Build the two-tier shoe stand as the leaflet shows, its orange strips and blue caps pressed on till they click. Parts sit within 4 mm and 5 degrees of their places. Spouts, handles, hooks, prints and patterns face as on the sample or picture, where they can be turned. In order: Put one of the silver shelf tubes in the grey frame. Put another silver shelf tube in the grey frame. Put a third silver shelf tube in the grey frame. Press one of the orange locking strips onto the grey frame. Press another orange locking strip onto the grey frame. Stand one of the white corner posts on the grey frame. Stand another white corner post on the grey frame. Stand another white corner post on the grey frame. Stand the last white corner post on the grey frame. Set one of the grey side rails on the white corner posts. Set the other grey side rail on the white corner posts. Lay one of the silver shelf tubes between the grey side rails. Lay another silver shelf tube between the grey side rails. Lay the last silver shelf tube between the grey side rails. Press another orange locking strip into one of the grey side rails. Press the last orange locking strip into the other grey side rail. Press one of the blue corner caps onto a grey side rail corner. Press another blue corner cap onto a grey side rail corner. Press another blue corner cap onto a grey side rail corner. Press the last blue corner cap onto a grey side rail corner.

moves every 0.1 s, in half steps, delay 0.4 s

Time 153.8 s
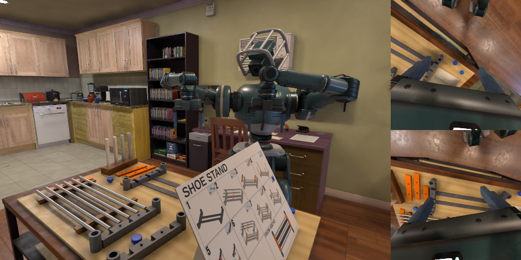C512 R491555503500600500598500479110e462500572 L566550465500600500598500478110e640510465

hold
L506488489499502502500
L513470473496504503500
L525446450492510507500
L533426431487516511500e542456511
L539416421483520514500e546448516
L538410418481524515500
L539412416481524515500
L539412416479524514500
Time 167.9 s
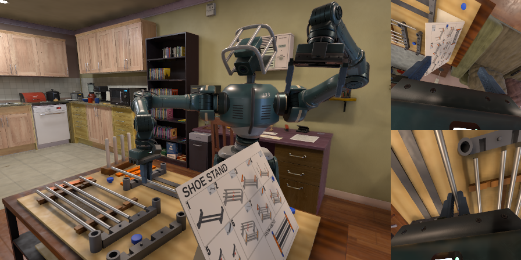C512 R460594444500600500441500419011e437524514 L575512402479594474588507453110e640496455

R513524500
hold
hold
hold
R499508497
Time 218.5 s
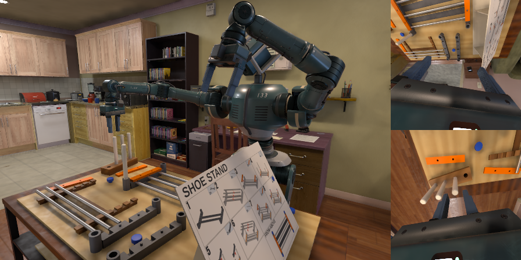C512 R400564519499600500448500415032e452514572 L512512410468594489551507414110e595496422

hold
hold
R501498498
hold
R501500498
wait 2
R500522500
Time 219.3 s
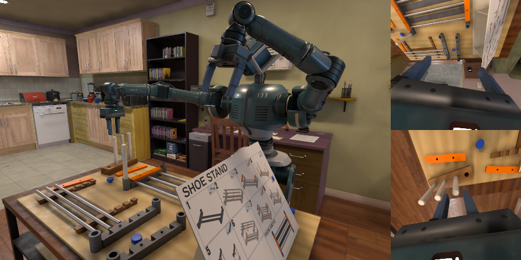C512 R399565519499600500448500415032e452514572 L512512410468594489551507414110e595496422

R500544500
R499556502
R500548500
R500536500
R500522500
R500510500
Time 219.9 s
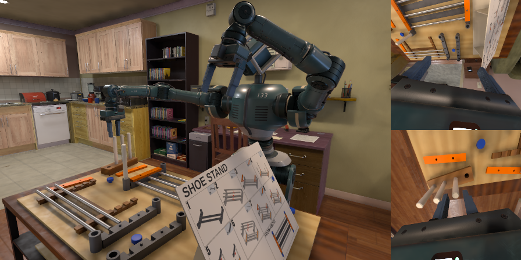C512 R399571519499600500448500415032e452517573 L512512410468594489551507414110e595496422

hold
hold
R500500500502500501468
hold
hold
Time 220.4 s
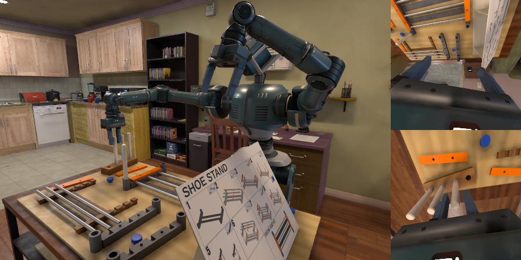C512 R400578519499600500448500415032e451518573 L512512410468594489551507414110e595496422

hold
hold
hold
hold
hold
hold
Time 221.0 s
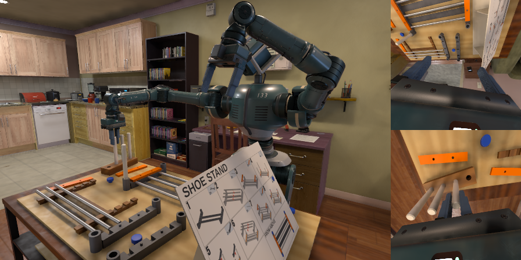C512 R400578519499600501448500415017e451518573 L512512410468594489551507414110e595496422

hold
R499500502
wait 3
R500480500
R500458500
R500438500
R505434498500498500500
R533442493500490500500e507476515
R567456486500478500500
R595474484500466500500
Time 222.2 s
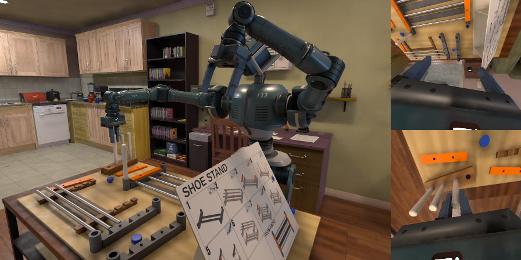C512 R399572519499600501448500415017e452516573 L512512410468594489551507414110e595496422

R614484480501456498500
R619492478501450498500
R622494478501448498500
R619496478501448498500
R622496478501448498500e503492506
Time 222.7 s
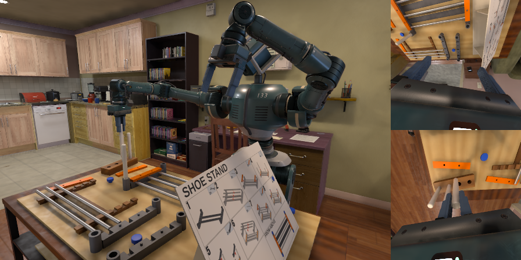C512 R414561516498600501464500407017e454514581 L512512410468594489551507414110e595496422

R622502478499452497500e503486499
R614508478499460497500e499490493
R584522484501476498500
R546530491501490498500
R518524496
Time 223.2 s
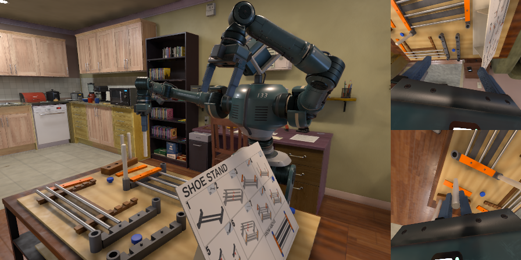C512 R445559511498600501509501400017e455513584 L512512410468594489551507414110e595496422

R505510498498498499500
hold
hold
R500508500
R501516498
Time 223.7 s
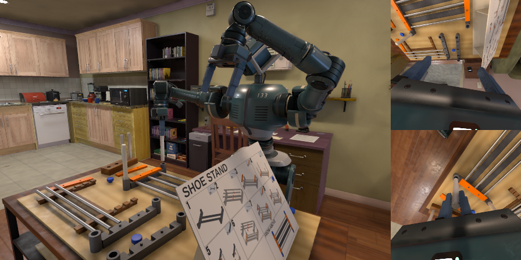C512 R460564508499600501524501403017e455514583 L512512410468594489551507414110e595496422

R501522498
R500522500
R499526502
R500532500
R500538500
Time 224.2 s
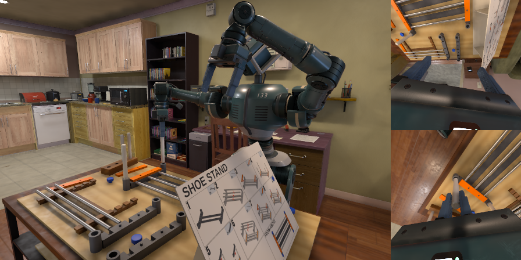C512 R460566508499600500525500403017e454514583 L512512410468594489551507414110e595496422

R500542500
R497540501
R499534502
R497536501
R497534501
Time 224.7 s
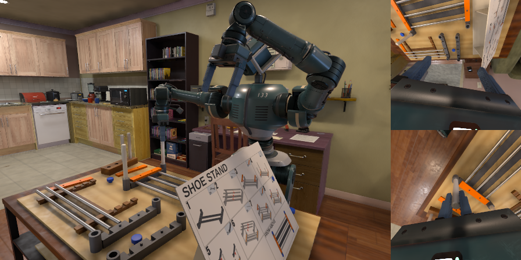C512 R461572508499600500525501403017e454516583 L512512410468594489551507414110e595496422

R497520501
R497506501
R497502501
R500502500
hold
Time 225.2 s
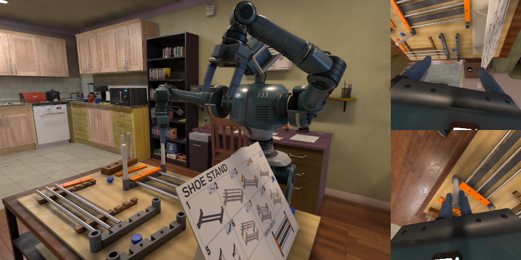C512 R461573508499600500525501403017e454516583 L512512410468594489551507414110e595496422

R500502500
R500502500500500500516
hold
hold
hold
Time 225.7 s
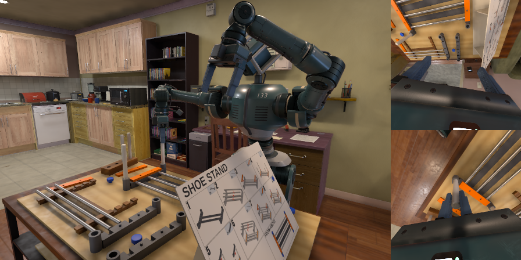C512 R460573508499600500525500403017e454517583 L512512410468594489551507414110e595496422

R500496500
R500480500
R500462500
R500446500e504478497
R495438502500502500500
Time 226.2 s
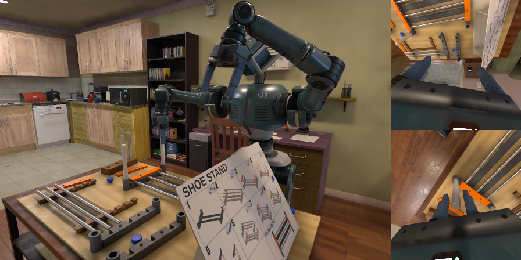C512 R460573508499600500525500403033e454517583 L512512410468594489551507414110e595496422

R468448512500514500500
R436466525500528500500
R408484539500544500500
R395494543500554500500
R393502542500560500500
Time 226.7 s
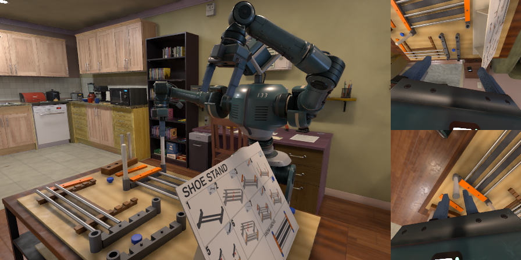C512 R460561509499600500523500403033e455513584 L512512410468594489551507414110e595496422

R396504541502562501500
R395506543502562501500e503496504
R392506543500562500500e498496495
R392510543500556500500e497498489
R397518542502548501500e493498480
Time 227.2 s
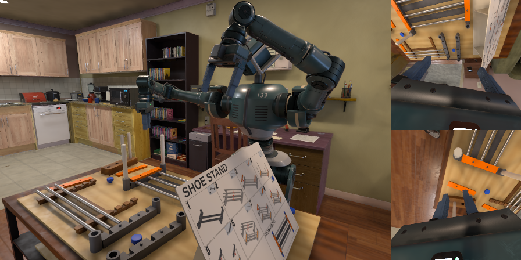C512 R435558518500600500480500402033e456517589 L512512410468594489551507414110e595496422

R425528529501530503500
R460534515501514503500
R484526505
hold
hold
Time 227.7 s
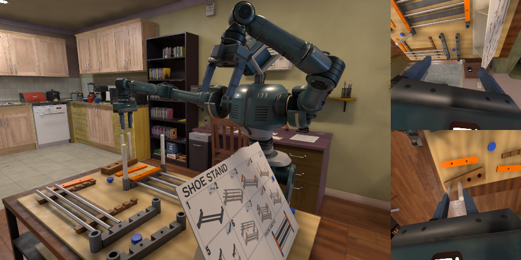C512 R408561529501600501436501423033e455516586 L512512410468594489551507414110e595496422

hold
hold
R500522500
R500544500
R500556500
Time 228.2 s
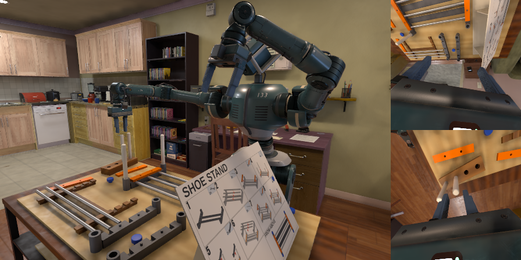C512 R405565530500600501434501425033e455517585 L512512410468594489551507414110e595496422

R500550500
R500536500
R500522500
R500510500
hold
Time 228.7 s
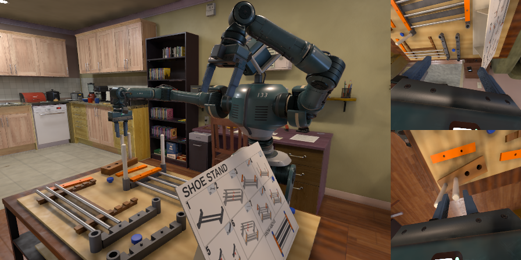C512 R405573530500600501434501425033e455519586 L512512410468594489551507414110e595496422

hold
R500500500500500500467
hold
hold
hold
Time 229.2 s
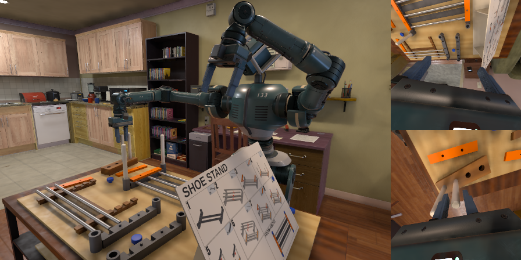C512 R405578530500600501434501425033e455520586 L512512410468594489551507414110e595496422

hold
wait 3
R500480500 L500486500
R500458500 L500474500
R501438498 L499468502
R506436497 L502474501
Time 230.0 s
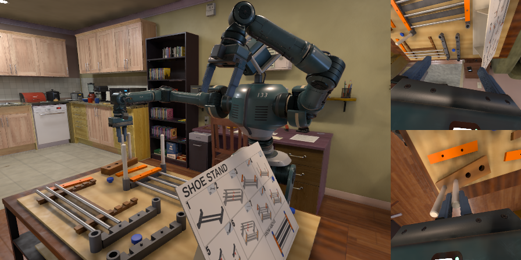C512 R405578530500600501434501425016e455520586 L512512410468594489551507414110e595496422

R530448482500494500500 L500484500
R559464464500488500500e504486505 L500494500
R583478448500480500500e504488505
R597488439500476500500e501490498
R605494437501472498500e499490490
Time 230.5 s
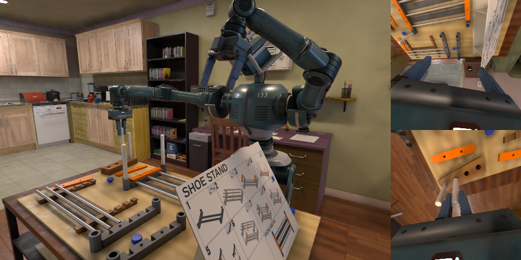C512 R406566529499600501434500425016e455517586 L512506410468594489551507414110e593493425

R606496435499470497500
R606496435499466497500
R606496435498464499500
R603498436500462500500
R603498436501462498500e493472446
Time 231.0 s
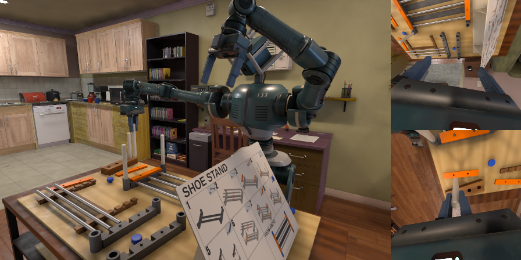C512 R429561516499600501450501413016e455514584 L512505410468594489551507414110e593493425

R603498436501460498500e496466436
R603496438498460499500
R601498437498460499500
R603498438498460499500
R601498437500460500500e512472411
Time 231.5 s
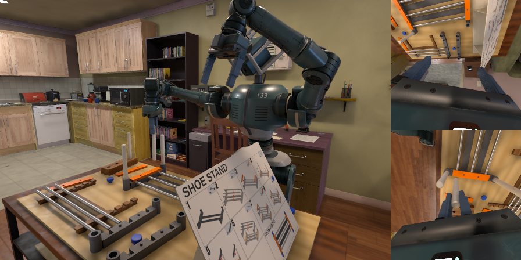C512 R456560499499600501481501402016e453508572 L512505410468594489551507414110e593493425

R603498436501460498500e518472405
R601496437501462498500e523478403
R603498436498462499500e530482403
R603498436498462499500e539484400
R603498436498464499500e547488401
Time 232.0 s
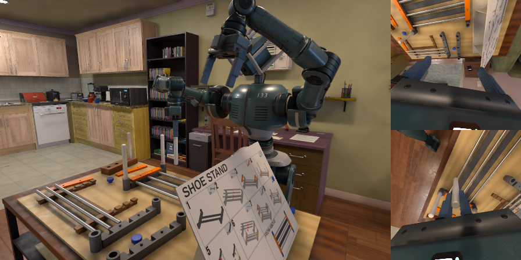C512 R483560483498600501518501402016e456501549 L512506410468594489551507414110e593493425

R603500436500466500500e554492402
R603500436500468500500e562496404
R603500436498472499500e568500409
R603502438498474499500e574504415
R602506439498480499500e580508421
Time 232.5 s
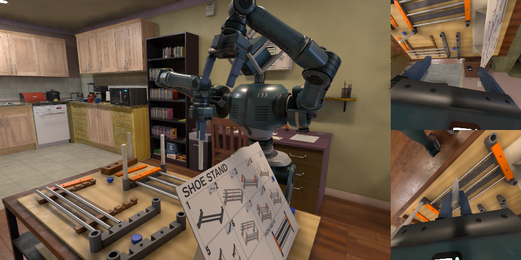C512 R509560467499600501549501413016e467498523 L512506410468594489551507414110e593493425

R595512443500484500500e580512430
R569522458e559516450
R539526474e534514471
R513518489
R502506496498500499500
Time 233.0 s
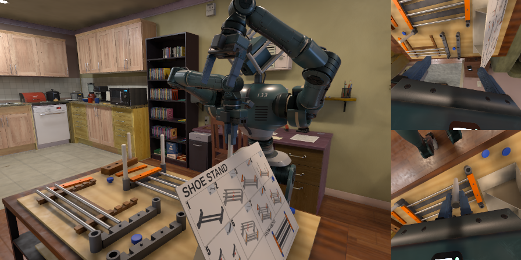C512 R536561451499600500567501426016e486499502 L512506410468594489551507414110e593493425

hold
hold
R500508500
R502514501
R502520501
